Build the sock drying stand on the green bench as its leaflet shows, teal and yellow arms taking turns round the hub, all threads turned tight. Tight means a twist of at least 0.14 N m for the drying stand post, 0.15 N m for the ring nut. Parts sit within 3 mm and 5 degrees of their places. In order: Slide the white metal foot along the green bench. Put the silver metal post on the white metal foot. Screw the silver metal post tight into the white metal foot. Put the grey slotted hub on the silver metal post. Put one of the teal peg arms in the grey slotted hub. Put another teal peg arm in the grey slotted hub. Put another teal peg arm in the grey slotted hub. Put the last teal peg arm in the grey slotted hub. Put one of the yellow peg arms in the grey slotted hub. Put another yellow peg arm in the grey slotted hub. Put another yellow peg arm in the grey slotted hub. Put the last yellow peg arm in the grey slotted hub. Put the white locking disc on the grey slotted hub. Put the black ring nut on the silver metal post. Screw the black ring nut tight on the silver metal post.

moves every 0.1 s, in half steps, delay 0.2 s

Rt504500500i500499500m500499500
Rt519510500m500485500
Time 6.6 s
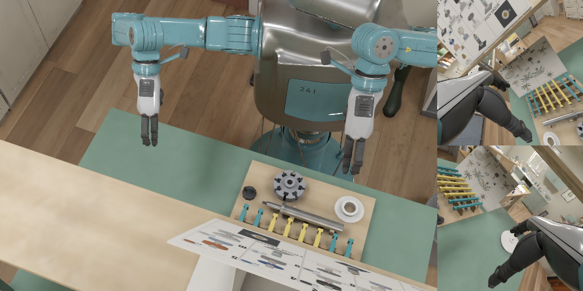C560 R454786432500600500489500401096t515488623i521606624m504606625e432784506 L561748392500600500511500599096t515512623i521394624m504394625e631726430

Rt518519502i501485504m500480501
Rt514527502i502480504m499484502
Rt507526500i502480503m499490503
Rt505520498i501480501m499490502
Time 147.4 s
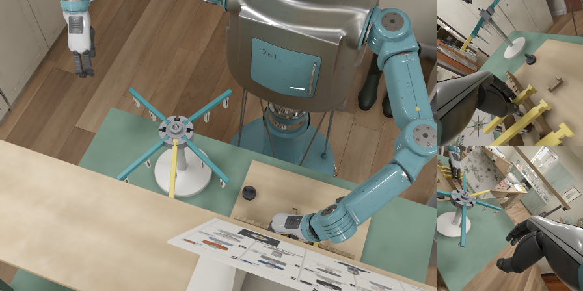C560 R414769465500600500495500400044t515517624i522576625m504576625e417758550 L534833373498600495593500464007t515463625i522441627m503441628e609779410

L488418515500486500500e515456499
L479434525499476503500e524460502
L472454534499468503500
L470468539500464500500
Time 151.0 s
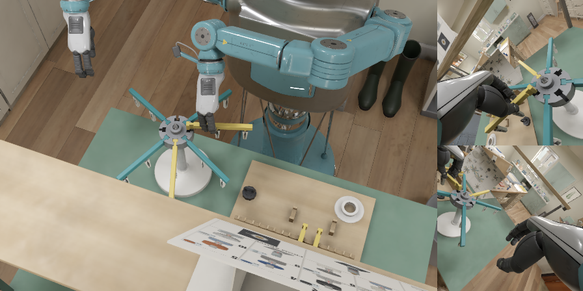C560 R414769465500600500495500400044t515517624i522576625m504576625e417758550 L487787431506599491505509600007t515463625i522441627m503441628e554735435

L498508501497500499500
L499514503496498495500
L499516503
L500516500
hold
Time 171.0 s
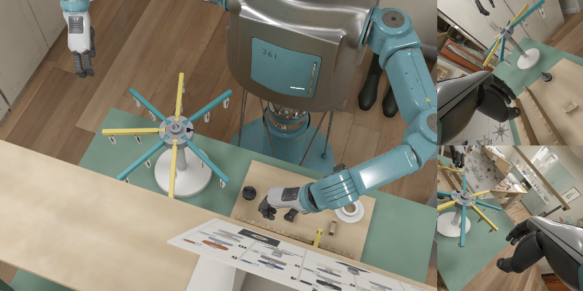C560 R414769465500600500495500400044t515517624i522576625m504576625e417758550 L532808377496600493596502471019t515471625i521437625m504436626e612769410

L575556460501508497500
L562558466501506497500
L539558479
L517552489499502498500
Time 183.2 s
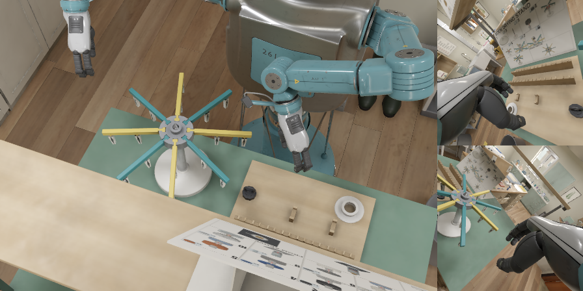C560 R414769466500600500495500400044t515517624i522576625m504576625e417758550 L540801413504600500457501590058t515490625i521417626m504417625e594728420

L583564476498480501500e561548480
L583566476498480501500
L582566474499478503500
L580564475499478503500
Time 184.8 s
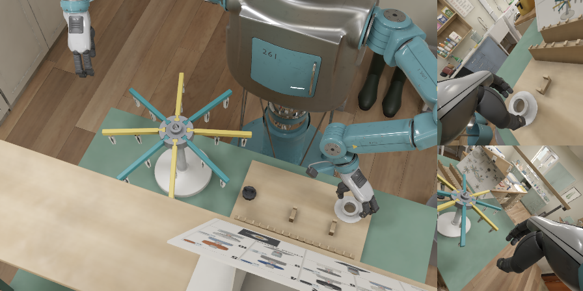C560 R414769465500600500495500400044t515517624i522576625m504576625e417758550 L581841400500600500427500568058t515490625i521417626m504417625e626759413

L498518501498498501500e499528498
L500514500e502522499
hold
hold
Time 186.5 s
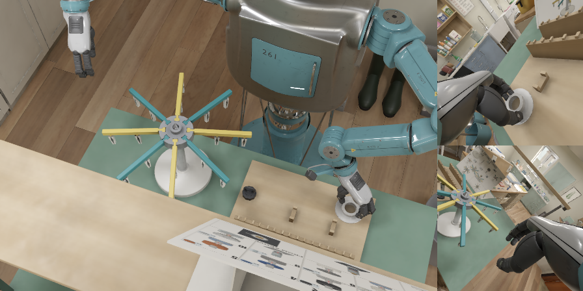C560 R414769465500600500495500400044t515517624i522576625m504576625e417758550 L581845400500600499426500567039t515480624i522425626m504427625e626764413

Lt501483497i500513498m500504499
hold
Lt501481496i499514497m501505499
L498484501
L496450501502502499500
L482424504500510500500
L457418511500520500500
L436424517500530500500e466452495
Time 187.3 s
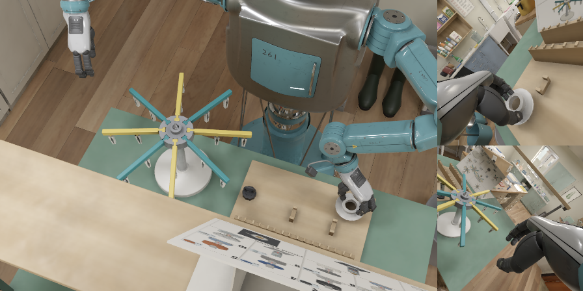C560 R414769465500600500495500400044t515517624i522576625m504576625e417758550 L580836401500600500428500570038t515479624i522425625m504427625e627759414

L424432519500536500500t502480495i499515497e453452494
L420436521500538500500e447458496
L418436522502538499500e448460498
L420436521500540500500e452458503
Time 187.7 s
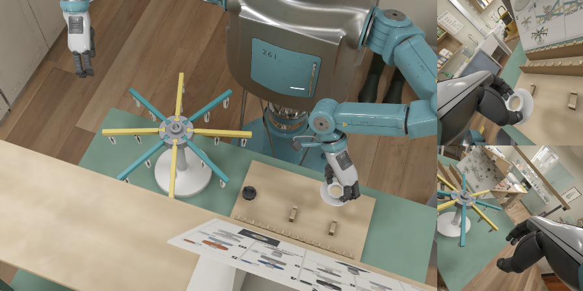C560 R414769465500600500495500400044t515517624i522576625m504576625e417758550 L567823404500600499444500583038t515479624i522425625m504427625e621752413

L420436519500540500500
L420434519501538502500
L420434521501538502500
L421436523501538502500
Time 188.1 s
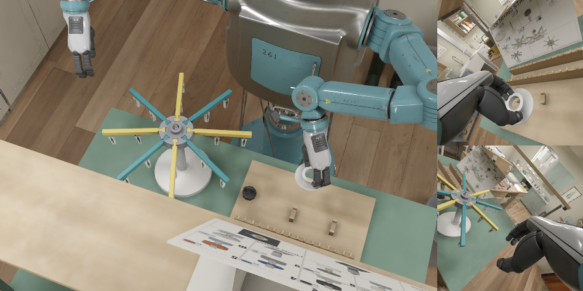C560 R414769465500600500495500400044t515517624i522576625m504576625e417758550 L547807409500600500474500597038t515479624i522425625m504427625e608741414

L420438521500538500500
L420438521500538500500e461466515
L420438521501538502500e463468516
L418440522501538502500
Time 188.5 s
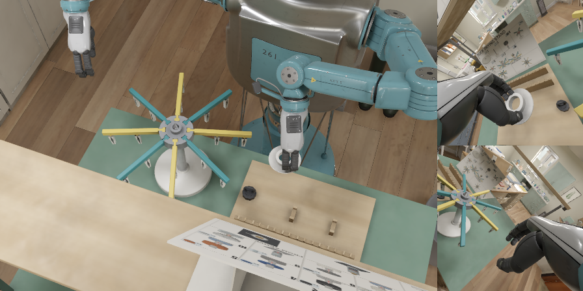C560 R414769465500600500495500400044t515517624i522576625m504576625e417758550 L532795413500600500499500600038t515479624i522425625m504427625e602736416

L417448522501540502500
L412458522501540502500t503481495
L408470523501538502500
L406480524498538501500e441500513
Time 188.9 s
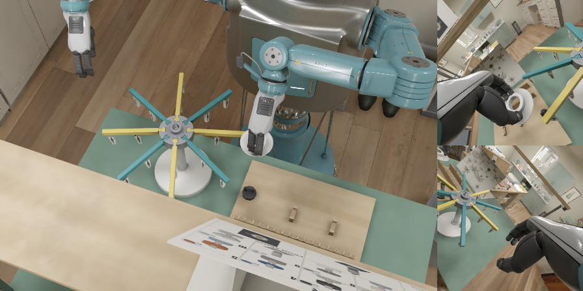C560 R414769465500600500495500400044t515517624i522576625m504576625e417758550 L514783418499600501527500596038t515479624i522425625m504427625e593731419

L403488525499538503500e438502517
L401496526501538502500
L401500526501538502500
L399502527499538503500
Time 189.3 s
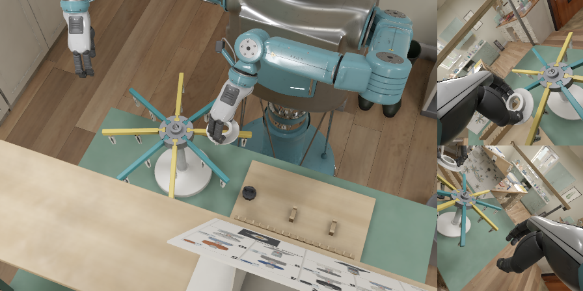C560 R414769465500600500495500400044t515517624i522576625m504576625e417758550 L491779425500600501556499583038t516479624i521425625m504428625e576732423

L399502527499538503500
L415508523501532502500
L444522514501522502500
L470524507499512503500e483512506
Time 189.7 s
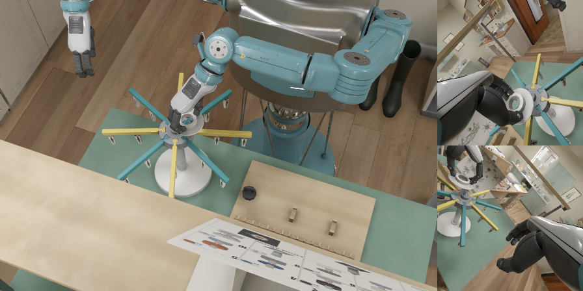C560 R414769465500600500495500400044t515517624i522576625m504576625e417758550 L473779430500600501575500567038t516479624i521425625m504428625e564736426

L490514502
hold
hold
hold
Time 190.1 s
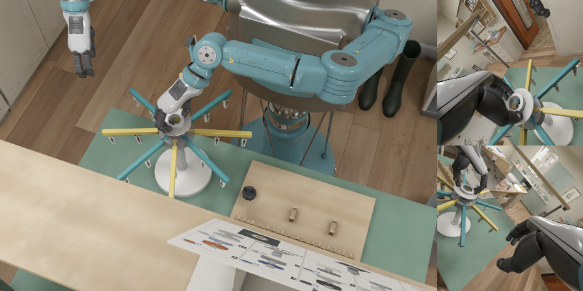C560 R414769465500600500495500400044t515517624i522576625m504576625e417758550 L467782431499600501580501560038t516479624i521425625m504428625e559739429

L499512498
L499524498
L499528498
L500526500
L500526500
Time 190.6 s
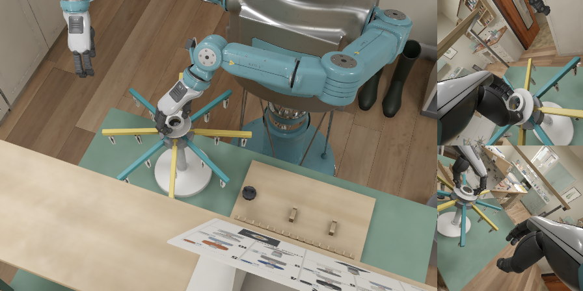C560 R414769465500600500495500400044t515517624i522576625m504576625e417758550 L467786431499600501579501561038t516479624i521425625m504428625e559741428

L500522500
L500514500
hold
hold
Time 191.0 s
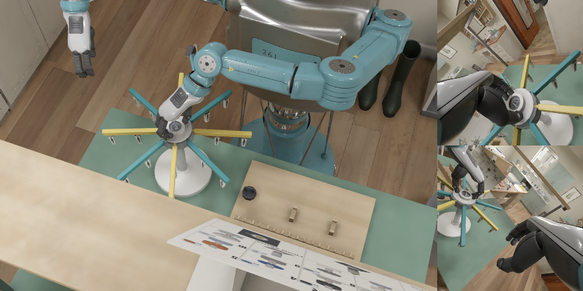C560 R414769465500600500495500400044t515517624i522576625m504576625e417758550 L467790431498600501579501561038t516479624i521425625m504428625e559743427

Lt500490498i499507499m500503499
Lt500501500i500501500m500501500
Li500499500m500499500
Lt500501500i500498500m500498500
Lt500501500i500498500m500497500
Lt500502500i500497500m500497500
Lt500506500i500495500m500494500
Lt499507500i500494500
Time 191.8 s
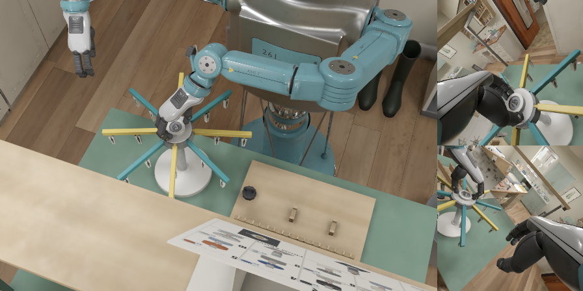C560 R414769465500600500495500400044t515517624i522576625m504576625e417758550 L467790431498600501579501561043t516482624i521423626m504425625e559743427

Lt499507500
Lt499505500
hold
Lt500499501i499499500
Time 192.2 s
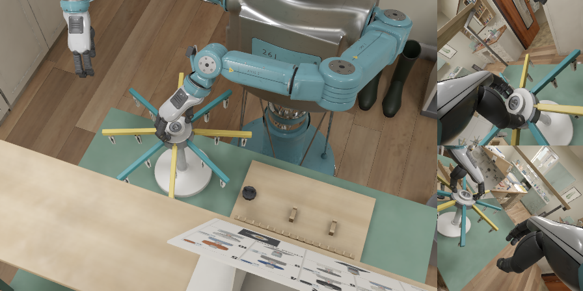C560 R414769465500600500495500400044t515517624i522576625m504576625e417758550 L467791431498600501579501561055t515488624i521417626m504420625e559743427

Lt500497501
L500504500t500492500i500504500m500501500
L504488499t501486499i500508500m500504500
L507458495t501483497i500511499m500505499
L527444488500496500500t500503500i500500499m500499501
L560456478500492500500i500496500m500497501e554468480
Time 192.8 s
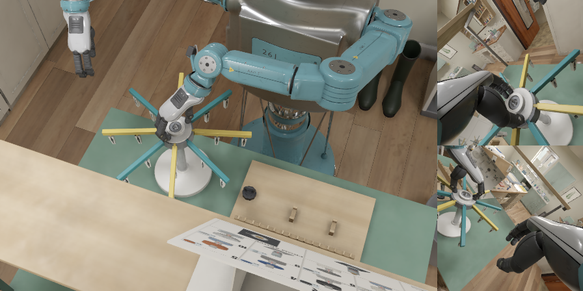C560 R414769465500600500495500400044t515517624i522576625m504576625e417758550 L467790431498600501579501561048t515483625i521420626m504421625e559743427

L586474466499490498500m500496501e574472470
L594488461499490498500e586484466
L596500460501488497500e588494467
L596506460502488499500
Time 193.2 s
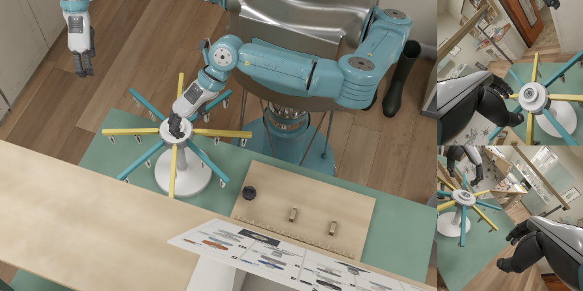C560 R414769465500600500495500400044t515517624i522576625m504576625e417758550 L478781426498600500577501564050t515485624i521420625m504420626e569737423

L592520462499488498500
L586540466499486498500
L569562473501486497500
L548582480501486497500e537532484
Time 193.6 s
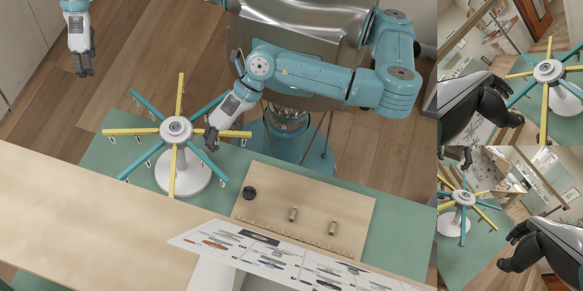C560 R414769465500600500495500400044t515517624i522576625m504576625e417758550 L499782418499600500571501571052t515486625i521420625m504420626e588737416

L529596487501486497500e512536487
L519600493499488498500e501542485
L513602495500488500500e495548487
L511602496500488500500
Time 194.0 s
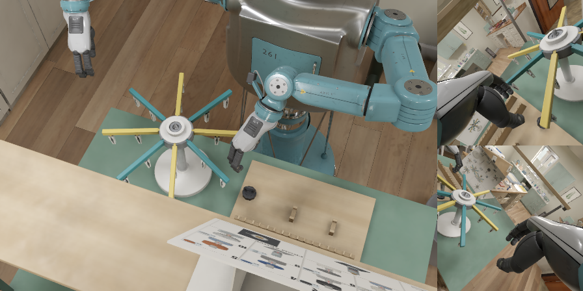C560 R414769465500600500495500400044t515517624i522576625m504576625e417758550 L510799413500600500563500578052t515486625i521420625m504420625e597744413

L511598496500490500500
L509590497500492500500
L506578498
L502562499500498500500e489534498
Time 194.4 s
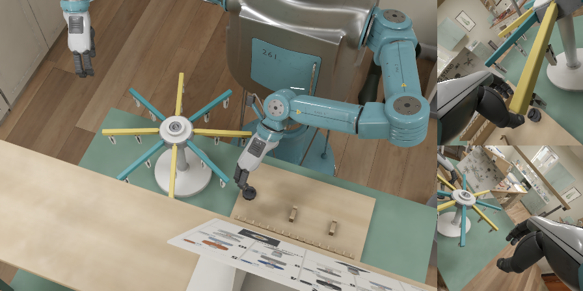C560 R414769465500600500495500400044t515517624i522576625m504576625e417758550 L513820412500600500556500583052t515486625i521420625m504420625e595756410

L502542499
hold
L500504500
hold
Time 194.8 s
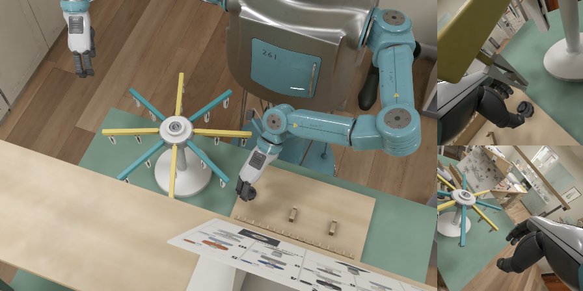C560 R414769465500600500495500400044t515517624i522576625m504576625e417758550 L514834412500600500554500584052t515486625i521420625m504420625e594764409

hold
L500516500
L500532500
L500538500497500499500
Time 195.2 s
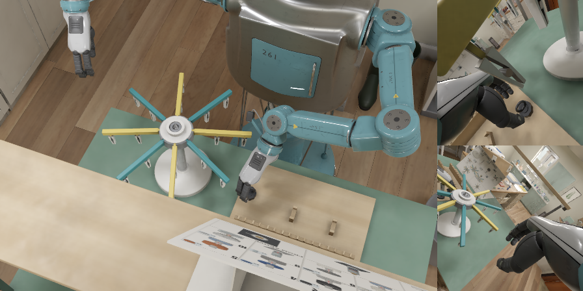C560 R414769465500600500495500400044t515517624i522576625m504576625e417758550 L513835412500600500554500584052t515486625i521420625m504419625e594764409

L500538500
L498536501
L501534502e492516503
L500520500
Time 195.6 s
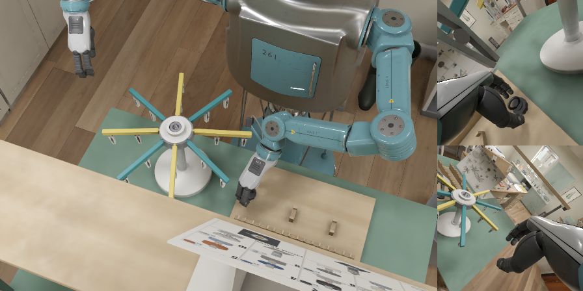C560 R414769465500600500495500400044t515517624i522576625m504576625e417758550 L513843412500600499554500584052t515486625i521420625m504420625e592769409

L500506500
hold
hold
Lt500497500i500503500m500503500
Lt500491500i500508500m500509500
